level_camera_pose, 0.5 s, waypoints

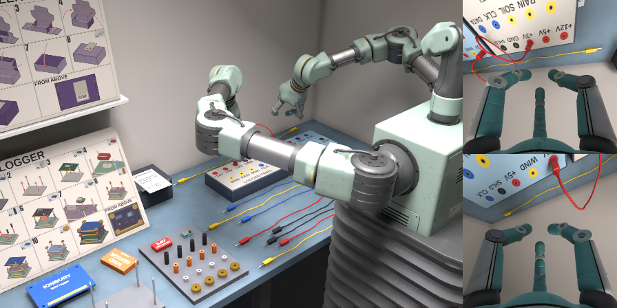R 172 738 1627, -27 80 54, -89 -42 17, 31, tips 0 -24 147, 20 12 146, -20 12 147. L -24 748 1457, -3 92 39, -57 30 -76, 32, tips 0 24 146, 21 -13 147, -21 -12 147. Base. Camera 910, 0 49 87, 100 0 0
R543684657473580554411458517031t500500500i500500500m500500500 L494687614497592539443530424032t500500500i500500500m500500500 B500500500

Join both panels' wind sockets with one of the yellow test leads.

R554696680494583555423531445032i501500500m500501500 L479697611463592511414470459033
